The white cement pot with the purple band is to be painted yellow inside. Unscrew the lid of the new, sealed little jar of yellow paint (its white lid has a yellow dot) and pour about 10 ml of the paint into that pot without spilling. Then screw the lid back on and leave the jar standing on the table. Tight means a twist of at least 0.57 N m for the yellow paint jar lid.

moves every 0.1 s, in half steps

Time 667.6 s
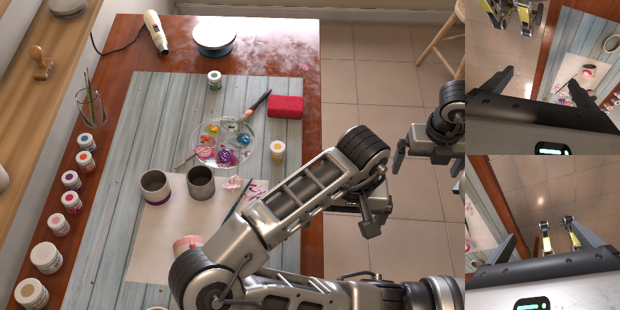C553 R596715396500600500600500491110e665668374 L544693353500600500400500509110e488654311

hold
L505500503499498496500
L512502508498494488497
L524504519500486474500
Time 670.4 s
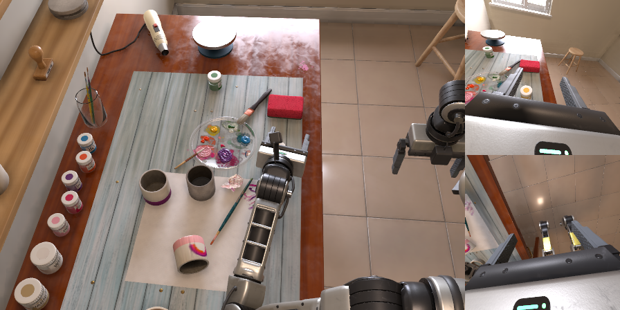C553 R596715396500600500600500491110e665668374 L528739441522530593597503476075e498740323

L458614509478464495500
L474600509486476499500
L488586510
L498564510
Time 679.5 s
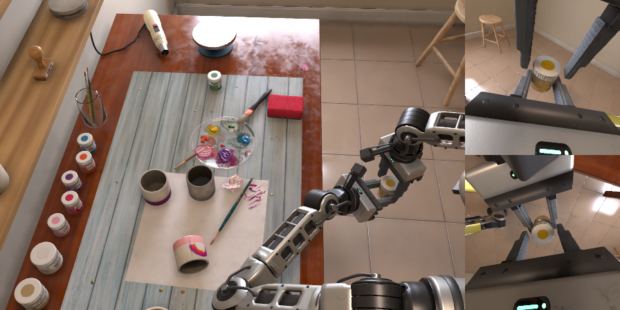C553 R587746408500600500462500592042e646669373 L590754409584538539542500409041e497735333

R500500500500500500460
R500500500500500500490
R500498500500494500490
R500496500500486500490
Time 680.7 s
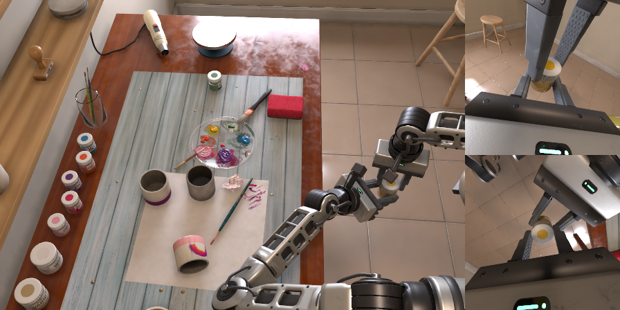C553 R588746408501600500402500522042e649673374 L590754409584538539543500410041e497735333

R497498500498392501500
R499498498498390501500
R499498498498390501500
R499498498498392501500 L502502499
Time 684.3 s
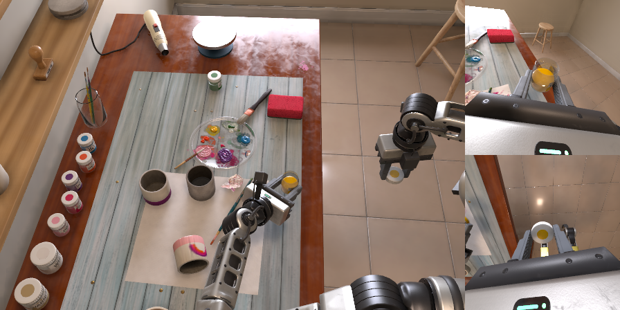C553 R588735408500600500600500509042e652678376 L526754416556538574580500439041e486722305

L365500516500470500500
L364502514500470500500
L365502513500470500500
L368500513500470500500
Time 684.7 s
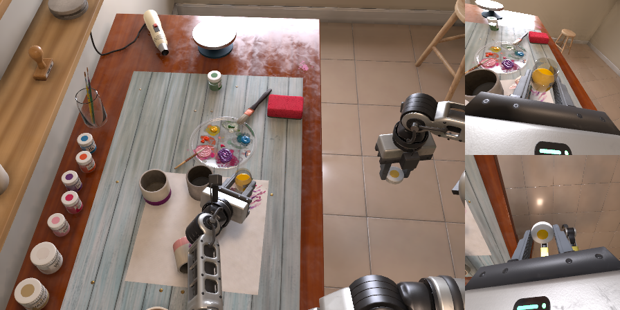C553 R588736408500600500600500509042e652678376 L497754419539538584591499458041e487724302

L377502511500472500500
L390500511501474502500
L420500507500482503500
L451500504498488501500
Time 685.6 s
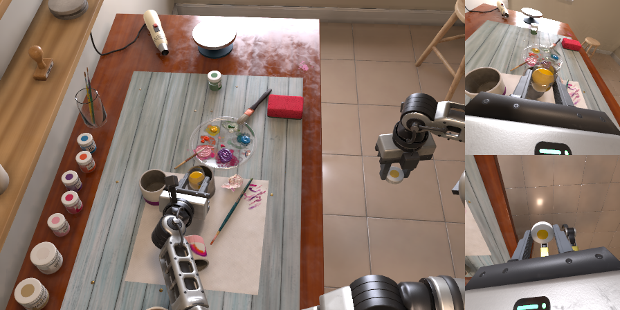C553 R588736408500600500600500509042e652678376 L471754421521538590597500477041e487724305

L486498501495498504500
L467498501490496510500
L444500502484494516500
L424506503480492517500
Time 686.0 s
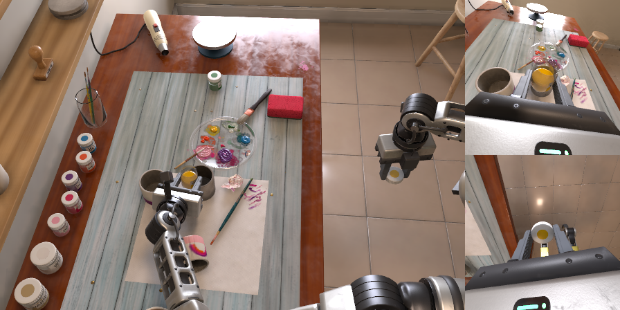C553 R588736408500600500600500509042e652678376 L464754421516545588598505480041e484719308

L411508506477490519500
L409510505474490522500
L423508504477492519500
L442506502480494517500
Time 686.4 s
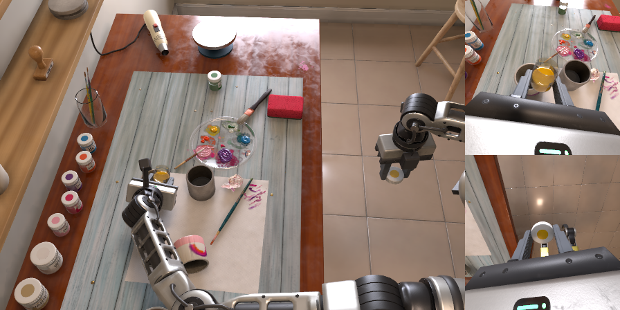C553 R588736408500600500600500509042e652678376 L446756422503562579597516484041e481708318

L452506501481494515500
L454506501480494517500
L457506499475494520500e506504536
L468506496468496524500e509512536
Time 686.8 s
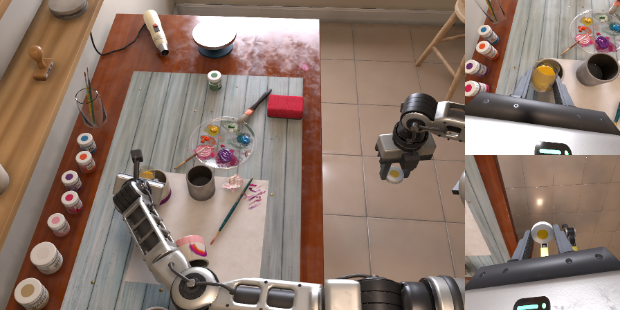C553 R588735408500600500600500509042e652678376 L436757422491573568595526484041e481705326

R500500500 L483504496465498524500
L493500495466500525500
L496500495466500525500
L496500495466500525500
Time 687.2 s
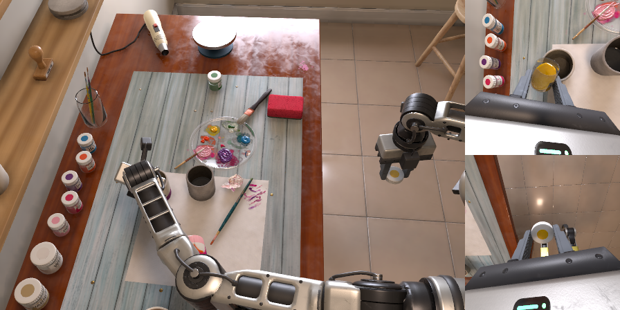C553 R588735408500600500600500509042e652678376 L433758421476585547590538477041e483706333

L497502497467500522500
L499502498467500522500
L499502498466500525500
L499502498469500523500
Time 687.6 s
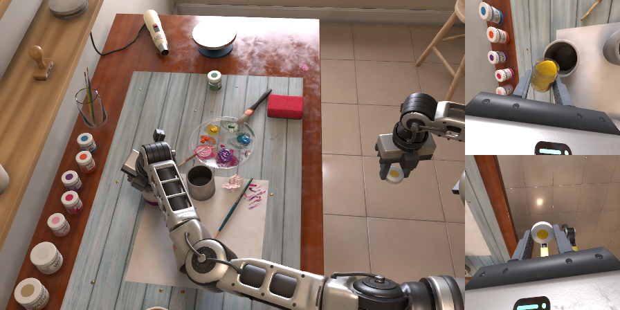C553 R588736408500600500600500509042e652678376 L433758420461589524582546466041e486708342

L500500500479500515500
L500498500488500510500
hold
hold
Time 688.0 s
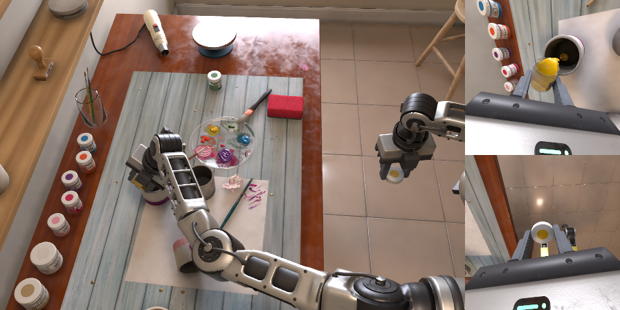C553 R588735408500600500600500509042e652678376 L433758420453587515578548461041e489709347

hold
hold
L500500500
hold
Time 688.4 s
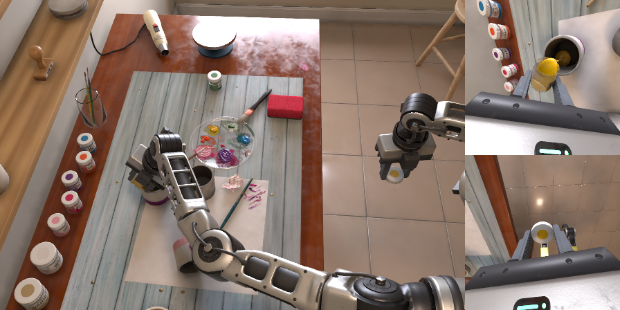C553 R588735408500600500600500509042e652678376 L433758420453587515578548461041e489709347

hold
hold
hold
hold
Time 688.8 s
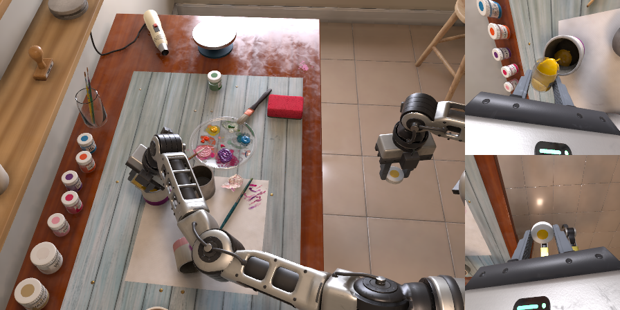C553 R588735408500600500600500509042e652678376 L433758420453587515578548461041e489709347

hold
L500500500503500497500
L500500500511500491500
L500500500523500484500
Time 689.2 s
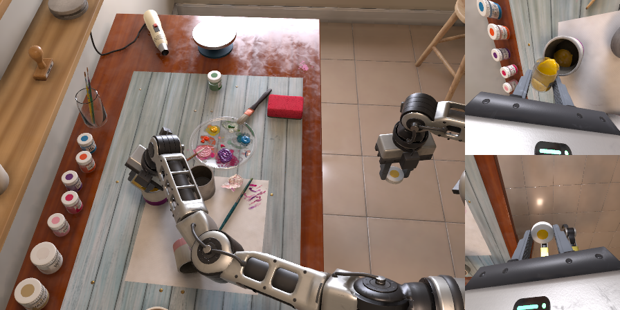C553 R588736408500600500600500509042e652678376 L432758420456588518580547463041e488708345

L501498502533500478500
L501496502538500474500
L503496503538500471500
L504498505538502471500
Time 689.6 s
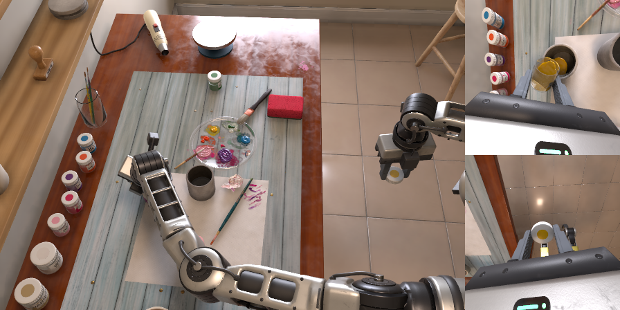C553 R588735408500600500600500509042e652678376 L433758421472587541588540475041e483706335

L505500506540500473500
L506500508540500473500
L508500509543500470500e497520477
L508498509538500471500
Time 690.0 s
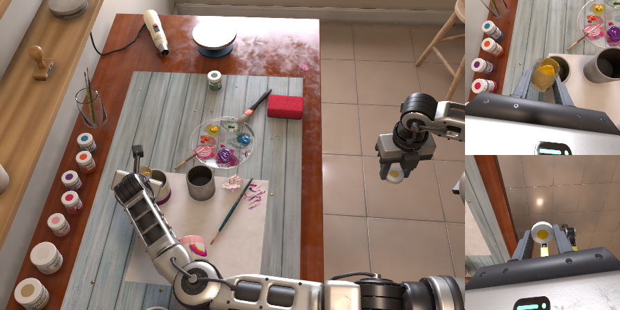C553 R588735408500600500600500509042e652678376 L434758422490574566595527485041e482707328

L509496505529500479500
L518490506524500482500
L535484508531502477500
L559482506535506474500
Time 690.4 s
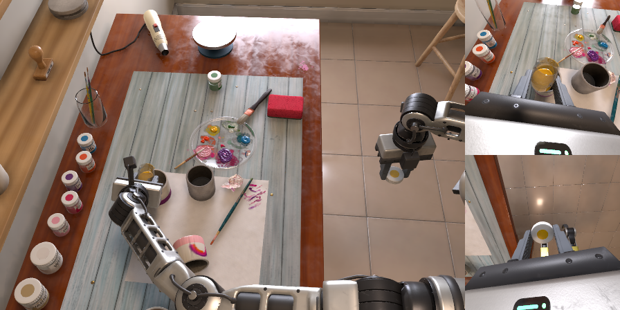C553 R588735408500600500600500509042e652678376 L439755424501558581598514489041e482712323

L590484499529514479500
L614488494519520485500
L629494490508526491500
L633500489503528495500
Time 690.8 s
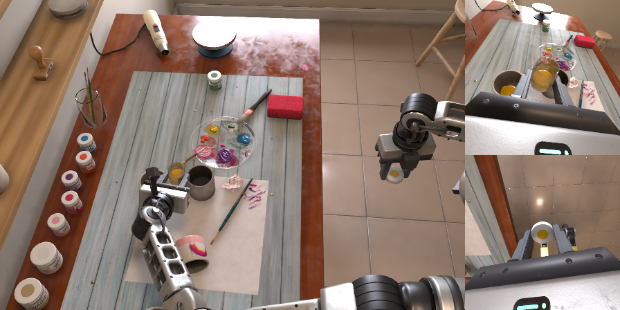C553 R588735408500600500600500509042e652678376 L461753423519545588597504477041e484719311

L635502487500528497500
L635502487500528497500
L635502487500528497500
L633502486500528497500
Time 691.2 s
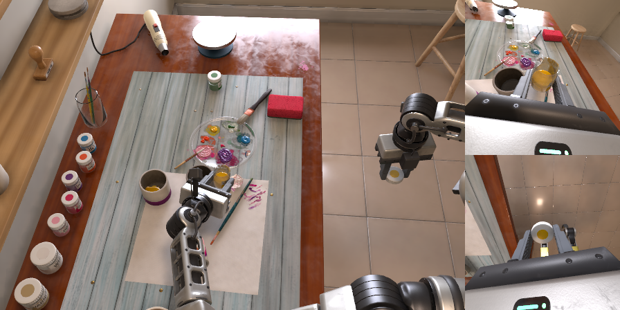C553 R588736408500600500600500509042e652678376 L490753420537543582591503458041e485720305

L633502486500528497500
L633502486500528497500
L632500487503528497500
L631500485503528497500
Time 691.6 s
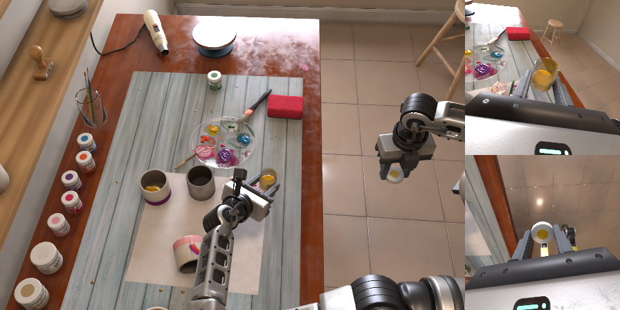C553 R588735408500600500600500509042e652678376 L520754417554542573580501440041e485720306

L631500485500528497500
L632500484500528497500
L632500484502528499500
L629500484500526497500
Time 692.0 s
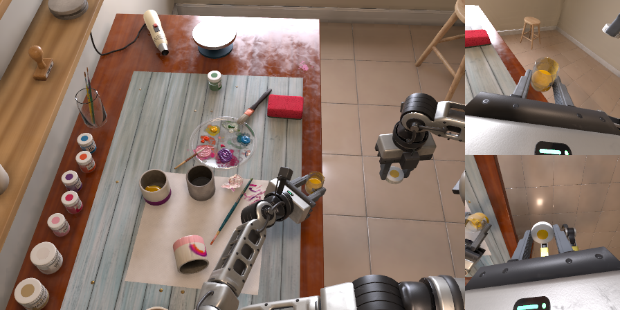C553 R588735408500600500600500509042e652678376 L548754414568540561566501425041e484719315

L628500485500526497500
L628500485502526496500
L627502484503526497500
L615500485502524499500
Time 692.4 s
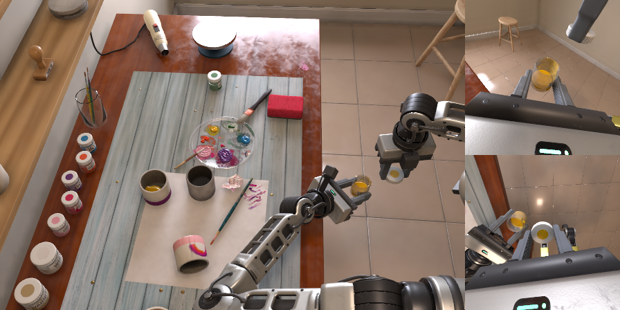C553 R588735408500600500600500509042e652678376 L576754411580537547551500414041e490728327

L585500490500518500500
L553502495500512500500
L524502498
hold
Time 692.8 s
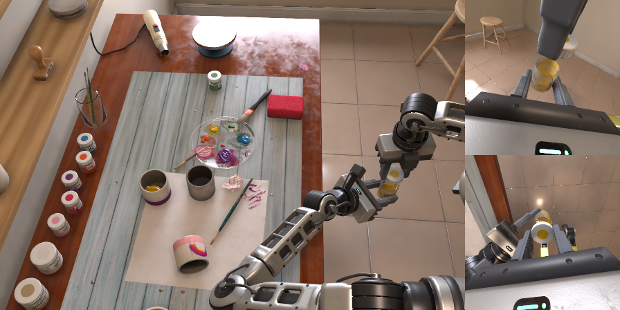C553 R588735408500600500600500509042e652678376 L589754409584537539542500409041e496734333

hold
R500510500
R498522501
R498534501
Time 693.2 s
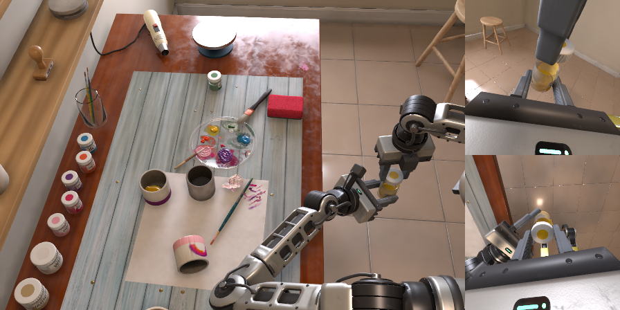C553 R587738408500600500600500509042e652679376 L589754409584537539542501409041e496734333

R500538500
R500532500
R500524500
R500516500
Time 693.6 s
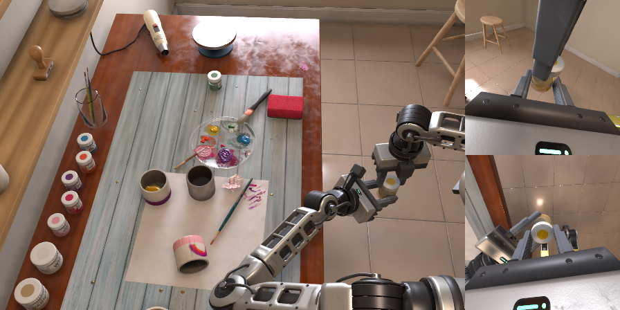C553 R587744408500600500600500509042e652683376 L589755409584538539542500409041e496734333

R501514502500502500500
R500512500498516501500
R502510499498532501500
R502508499497554500500
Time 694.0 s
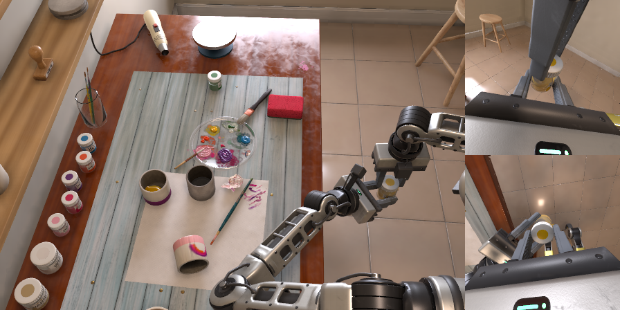C553 R587745409500600501600500497042e652683376 L589755409584539539542500409041e496734334

R502510499499572498500e496494498 L500490503502500496500
R500510497499590498500
R500510497498604501500
R499510496500610503500 L501492502
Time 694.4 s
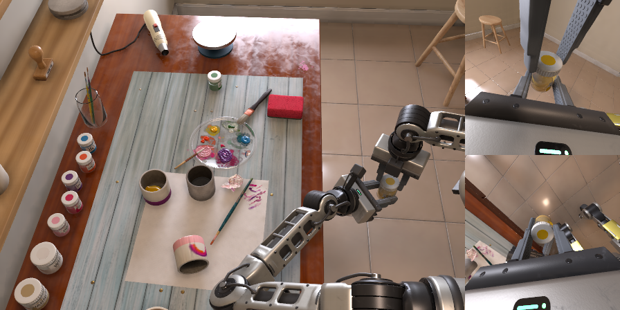C553 R587745409501600500578499438042e651681376 L589755409584538539541501409041e496734333

R500510497501610502500
R497512497498610501500
R497512497498612501500
R499512496500612500500
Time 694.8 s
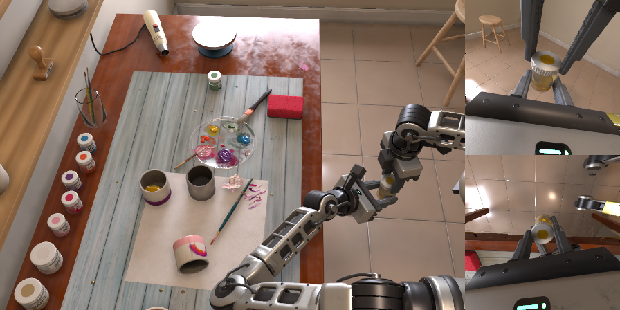C553 R588745409501600500508500400042e651679376 L589755409584538538541500409041e496734333

R498512494500610500500
R499512496498610501500e496492498
R497512497500610503500e497486497
R499512496501610502500
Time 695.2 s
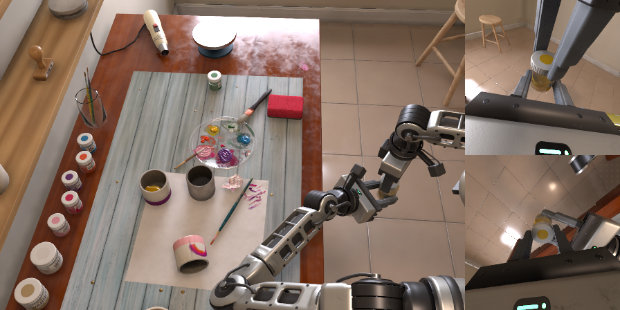C553 R588745409500600500433501426042e650676375 L589755409584538538541500409041e496734334

R499510496498610501500
R499512496498612501500
R499512496500608500500
R498512494498588501500
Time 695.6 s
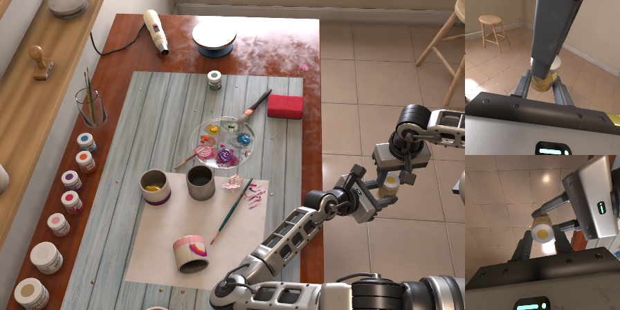C553 R588744409500600501400500498042e649674374 L589755409584538539541500409041e496734333

R498512494498566501500
R497512497500548500500
R497512497500538500500
R497512497500530500500
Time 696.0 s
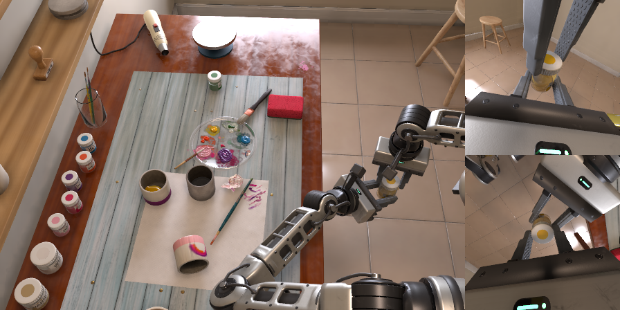C553 R588744409500600500407500537042e648673374 L589755409584538539542501409041e496734333

R497512497500526500500
R497512497500524500500
R499514498500524500500
R499514498500524500500
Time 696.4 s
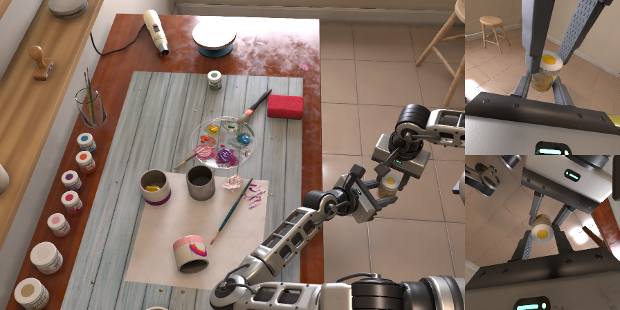C553 R587744409500600500415501553042e648672374 L589755409584537539542501409041e496734333

R499512498501524502500
R499512498501524502500
R499512498500524500500
R499512498502524499500
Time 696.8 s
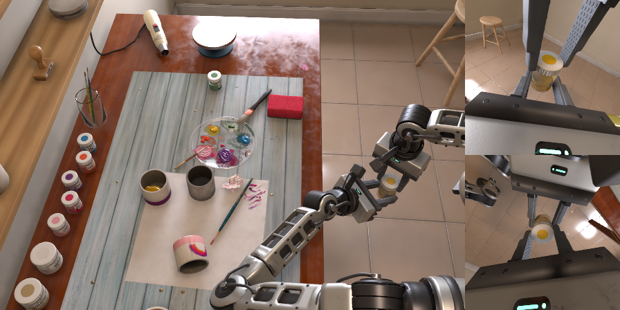C553 R588744409500600499426500567042e648671374 L589755409584537539542501409041e496734333

R499512498502524499500
R499512498500524500500
R500512500500524500500
R500512500502524499500
